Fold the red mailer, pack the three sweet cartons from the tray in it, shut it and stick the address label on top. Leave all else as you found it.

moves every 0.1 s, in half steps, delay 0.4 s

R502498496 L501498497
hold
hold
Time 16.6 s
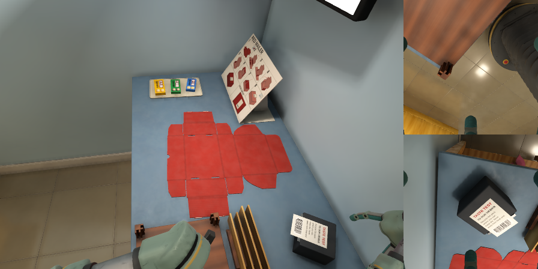C547 R631665310500600500401500516142t500418647i571541647m429541647e590634260 L503667286500600500599500484142t500582647i571459647m429459647e439618259

L502496496
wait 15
B500502500
B499507499
B499515497
B498524496
B497531495
B496538494
B496544493
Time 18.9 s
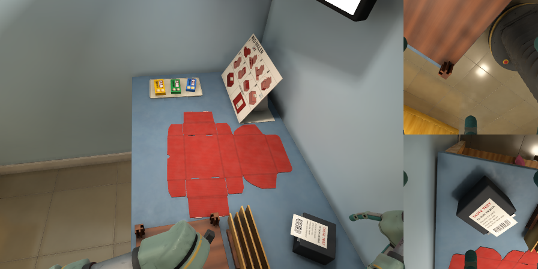C547 R630665310500600500401500517142t500418647i571541647m429541647e589634260 L502667287500600500599500484142t500582647i571459647m429459647e438618259

L499498498 B496550492
B496555491
B496559490
B495562490
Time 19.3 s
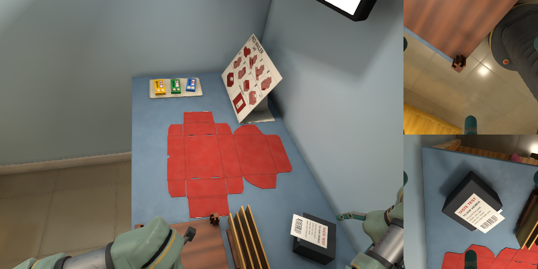C547 R618665310500600500402500518142t500418647i571541647m429541647e578634260 L490667288500600500598500482142t500582647i571459647m429459647e428618261

R498496497 B495564489
B495565489
B495565489
B495565490
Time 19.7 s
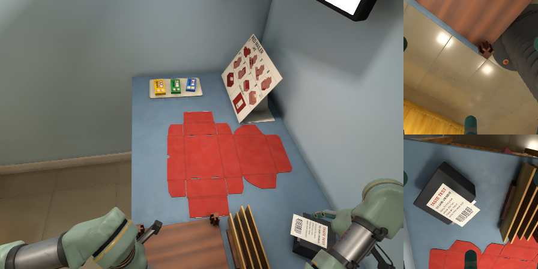C547 R596665311500600500402500521142t500418647i571541647m429541647e553634262 L467667293500600500598500479142t500582647i571459647m429459647e402618268

B495563490
B495560490
B495557490
B495552491
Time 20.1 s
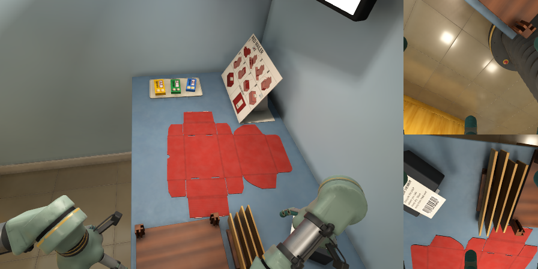C547 R572665311500600500403500524142t500418647i571541647m429541647e528634264 L443667298500600500597500476142t500582647i571459647m429459647e378618275

B496547492
B497541494
B497535495
B497527496
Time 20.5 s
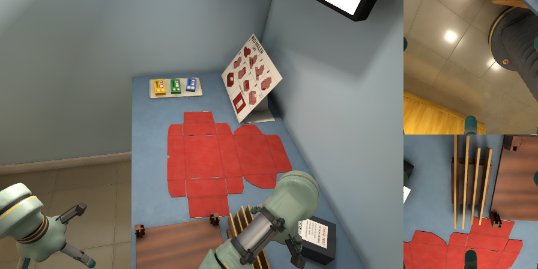C547 R552665313500600500404500527142t500418647i571541647m429541647e507634267 L423667303500600500596500473142t500582647i571459647m429459647e357618283

B498519496
B499511498
B500506499
B502507497
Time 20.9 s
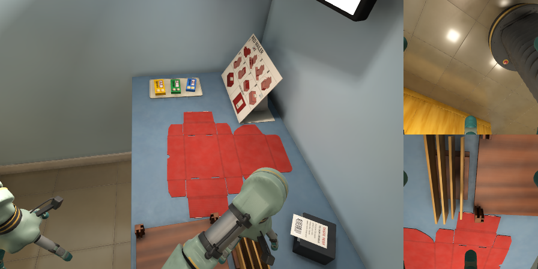C547 R540665314500600500404500528142t500418647i571541647m429541647e496634269 L411667306500600500596500472142t500582647i571459647m429459647e346618286

B504515492
B507526487
B509537483
B511545480
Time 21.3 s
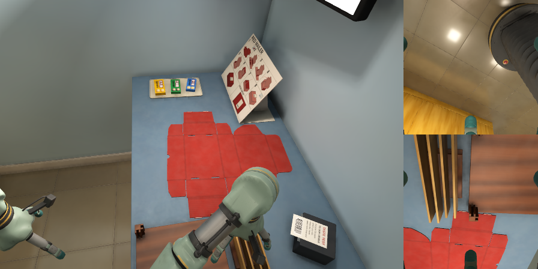C547 R537665314500600500404500529142t500418647i571541647m429541647e491634270 L408667307500600500596500471142t500582647i571459647m429459647e342618288

B513552477
B515556475
B516559473
B516560472
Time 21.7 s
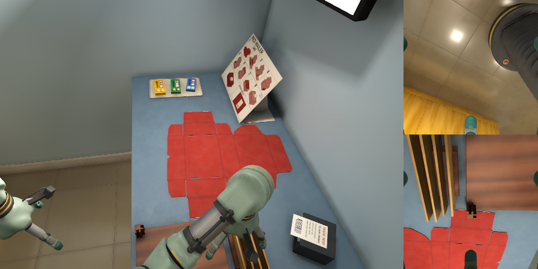C547 R533665316500600500405500533142t500418647i571541647m429541647e485634273 L403666315500600500595500467142t500582647i571459647m429459647e336618296

B515560472
B515558473
B514554475
B512548478
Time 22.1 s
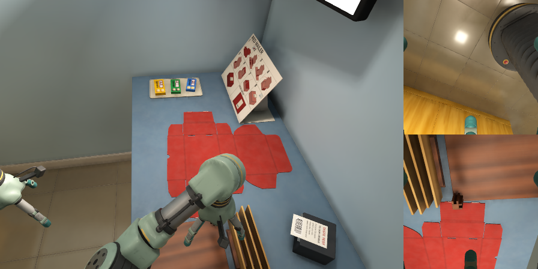C547 R519665324500600500409500540142t500418647i571541647m429541647e467634285 L389667333500600500592500460142t500582647i571459647m429459647e321618322

B510540482
B508531485
B505521490
B502511495
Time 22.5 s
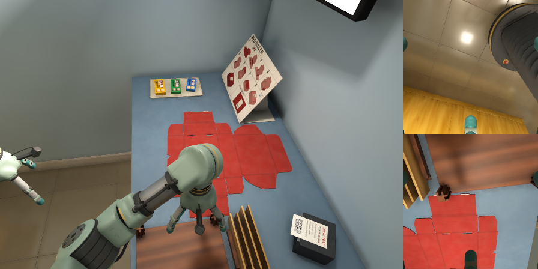C547 R509665330500600500411500546142t500418647i571541647m429541647e457634293 L380667347500600499589500454142t500582647i571459647m429459647e313618338

B501505498
B502505496
B503509492
B505515487
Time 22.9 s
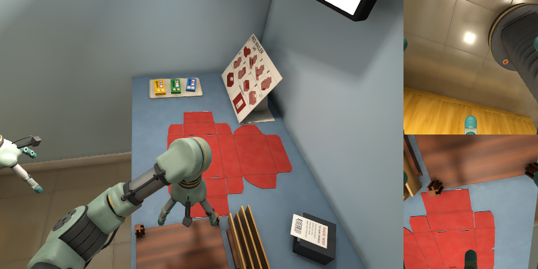C547 R504665334500600499413500550142t500418647i571541647m429541647e449634300 L376667356500600499587500450142t500582647i571459647m429459647e308618352

B507520483
B509526479
B511530475
B512534471
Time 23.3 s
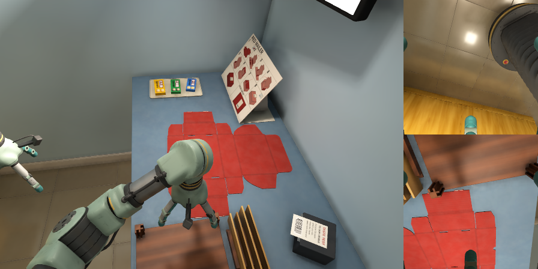C547 R505665332500600500414500551142t500418647i571541647m429541647e448634301 L377666357500600500586500449142t500582647i571459647m429459647e307618354

B514538468
B515543465
B517546461
B518550458
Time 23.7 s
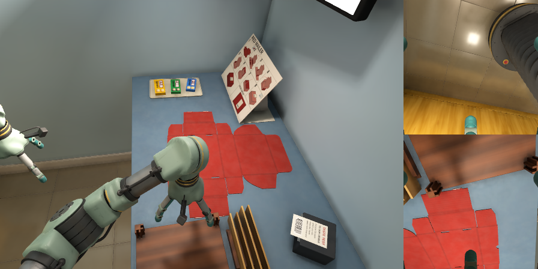C547 R503665334500600500417500557142t500418647i571541647m429541647e445634305 L377667367500600500583500444142t500582647i571459647m429459647e307618366

B520553456
B521556453
B522558451
B523561449
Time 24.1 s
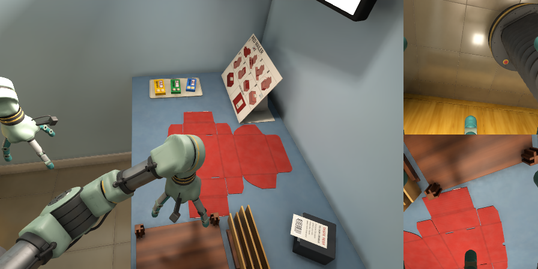C547 R501665336500600500424500565142t500418647i571541647m429541647e441634313 L379667381500600500576500435142t500582647i571459647m429459647e310618388

B524563447
B525565445
B525566445
B525567444
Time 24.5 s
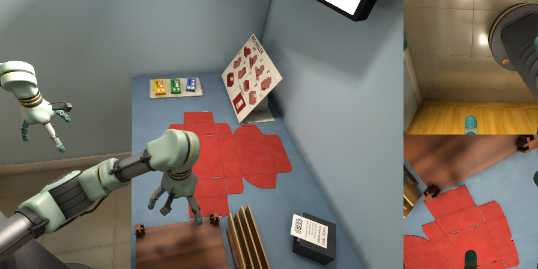C547 R498665339500600500435500576142t500418647i571541647m429541647e434634327 L385667403500600500565500424142t500582647i571459647m429459647e318618423

B526567444
B526567443
B526566444
B525566444
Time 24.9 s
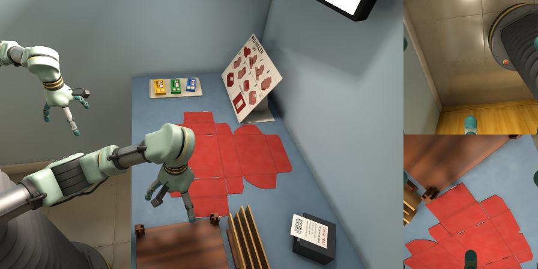C547 R495665343500600500448500585142t500418647i571541647m429541647e431634341 L394667424500600500552500415142t500582647i571459647m429459647e332618454

B525565445
B524564446
B524562448
B523560450
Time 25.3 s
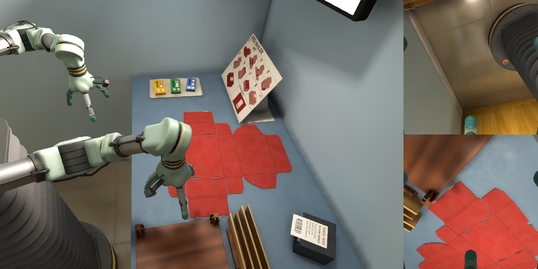C547 R494665347500600500461500592142t500418647i571541647m429541647e430634352 L405667442500600500539500408142t500582647i571459647m429459647e346618476

B522557452
B520554454
B519552456
B517548459
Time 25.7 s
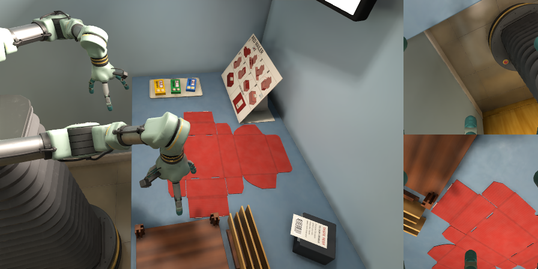C547 R493665351500600500475500597142t500418647i571541647m429541647e430634366 L420667458500600500525500403142t500582647i571459647m429459647e367618502

B516544463
B515540467
B513537470
B511532473
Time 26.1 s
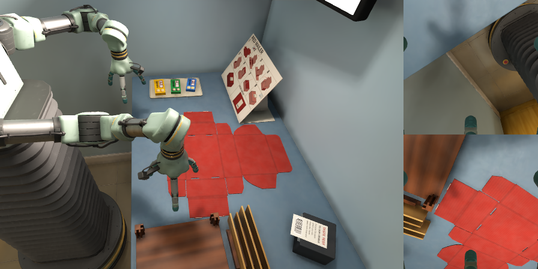C547 R493665354500600500490500599142t500418647i571541647m429541647e433634380 L436667471500600500510500401142t500582647i571459647m429459647e393618525

B509527477
B508523481
B506518485
B505513490
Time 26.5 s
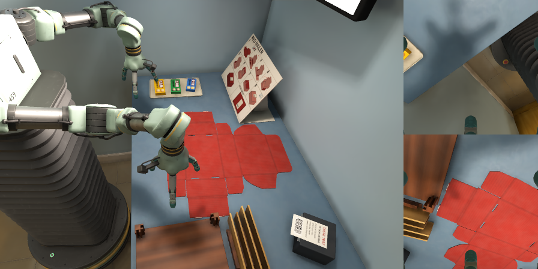C547 R493665357500600500499500600142t500418647i571541647m429541647e436634388 L447667478500600500501500400142t500582647i571459647m429459647e408618536

B503507494
hold
hold
hold
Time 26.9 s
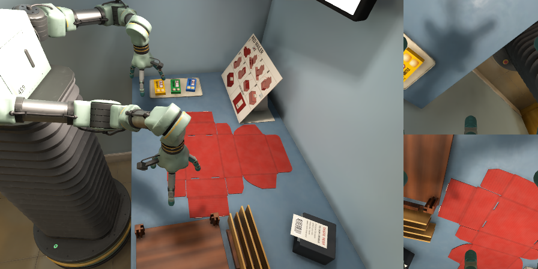C547 R493665358500600500503500600142t500418647i571541647m429541647e437634391 L453667482500600500497500400142t500582647i571459647m429459647e417618541

hold
hold
hold
hold
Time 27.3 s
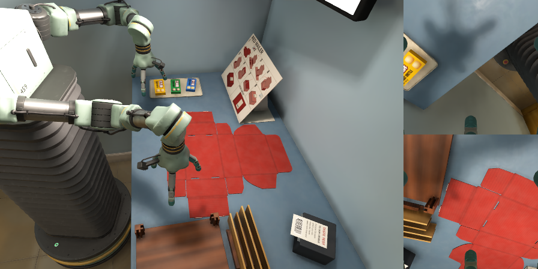C547 R493665358500600500504500600142t500418647i571541647m429541647e438634392 L453667481500600500496500400142t500582647i571459647m429459647e418618541

hold
hold
R495476473485504498500t500506500i495497500m505497500e503498493 L497474483504486495500t500494500i495503500m505503500
R494456448469508495500t500512500i490494500m510494500e505496492 L498454471507472489500t500488500i489506500m511506500
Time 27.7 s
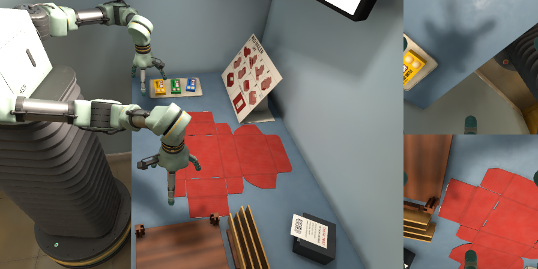C547 R493665358500600500504500600142t500418647i571541647m429541647e438634392 L453667482500600500497500400142t500582647i571459647m429459647e417618541

R496440428458510493500t500511500i490494500m510494500 L501438460510460485500t500489500i490506500m510506500
R494438421456510494500t500509499i491495499m509495499 L503434458511456484500t500491500i491505500m509505500e550454463
R495438419455510495500t500506500i491495500m509495500 L504436460511456484500t500494500i491506500m510506500e548438464
R492438418455512495500t500505500i490495500m510495500 L504438465511456484500t500495500i490506500m510506500e543426467
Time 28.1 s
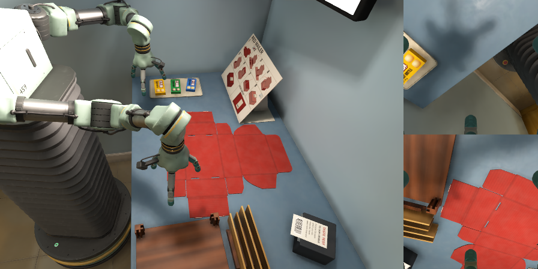C547 R493662355500600493505507600135t500424647i566538647m434538647e438633392 L453664480502600501503501400136t500576647i566462647m434462647e419617540

R493440420454512493500t500506500i490494500m510494500e504510472 L505442469511456484500t500495500i490505500m509506500e539426464
R494438421454512493500t500507500i490494500m510494500e508520451 L505444474510456485500t500493500i490505500m510506500e534426463
R495438426454510493500t500508500i490494500m510494500 L504446476510456485500t500492500i490506500m510506500e532426460
R494438429454510493500t500508500i490494499m510494499 L505448478510456485500t500492500i490506500m510505500e528424457
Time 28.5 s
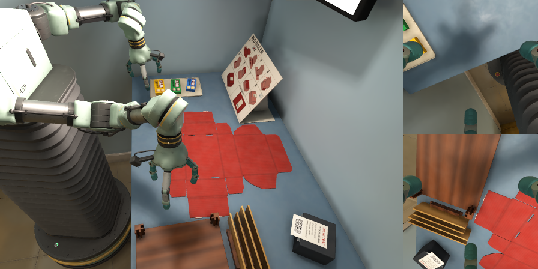C547 R492652340502594467512533594111t500434647i554531647m446531647e439634388 L454653474511599509529506404110t500566647i554469647m447469647e427608534

R494440440455508495500t500508500i490494495m510494495 L505448478511456484500t500492500i490506496m510506495e525424457
R494438452455508495500t500508500i490494491m510494491 L505450481511456484500t500492500i490506491m510506491e521426454
R493440462455508495500t500509500i494497494m506497494 L504452484511456487500t500491500i492505491m508505491e519432454
R493438469454508493500t500511496i496498494m504498494 L503452486512456488500t500490497m504502494e516432453
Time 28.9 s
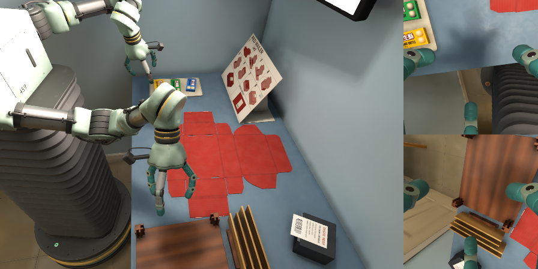C547 R491642328502583445519554582089t500442647i543525647m457525647e439637383 L455646470515597517550507414090t500558647i544475647m457475647e431598529

R494438471452506494500t500512492i497498495m503498495 L504454488513456490500t500488492i497502495m503501495e514436449
R494438471452506494500t500511489 L504456488513456490500t500488489m502501497e511436449
R493440469453506496500t500510497i492495497m508495497 L504458488513454494500t500492497i496502498m505503498e508440448
R493440469455506495500t500499501i500500499m500500499 L505460490512454497500t500490499i487507494m513508494e508446448
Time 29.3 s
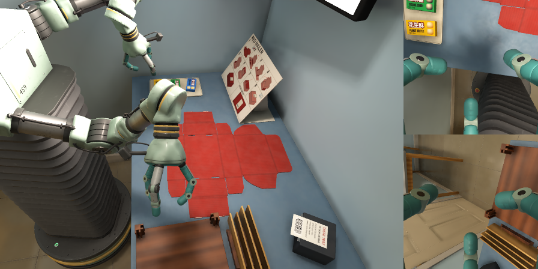C547 R491632320501566425524573564065t500453647i532519639m468519639e439640376 L457637468518594528572507431064t500548647i532482638m468482638e435585521

R493442474455506495500t500500499i501501500m499501500 L505462490513454499500t500501501i501500500m499500500e506448447
R493444481453506496500t500504497i496498498m504498498 L508464490512456500500t500500495i502499500m498499500e506454447
R495450491453504496500t500511495i487493494m513493494 L508466490511456503500t500503497i507496503m493496503
R495454499451504497500t500500498i502501501m499501501 L510466489510454505500t500501497
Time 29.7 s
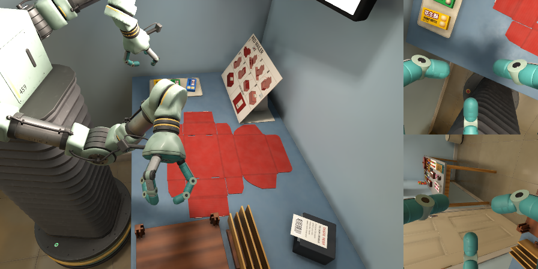C547 R490619314499539408529588537047t500466639i526515634m474515634e438644367 L458629466512591540589508456046t500533640i526485634m475486634e437572511

R494456506452502499500i506503502m494503502 L510468489508454509500i502499501m498498501e504468449
R494458509452502499500 L513470487506454510500t500500499m499499500
R494458509454502498500 L517472485502456511500
R495458510453502496500 L518474484500456512500e507480449
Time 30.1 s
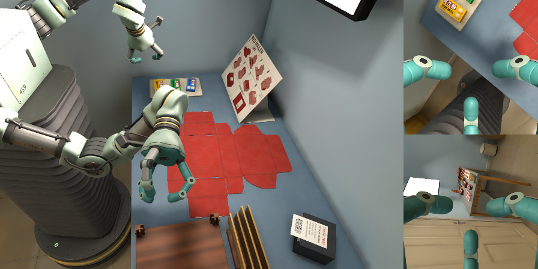C547 R489611311497516401531594514035t500472635i521512631m479512631e437645361 L459624465501588547597510478049t500534636i528484635m472484634e437566505

R495460510453502496500 L524474485496456512500
R496464512452502499500 L528476485493456511500
R495470515452500499500 L533480485488456512500
R495474519452500499500 L536484485485458509500
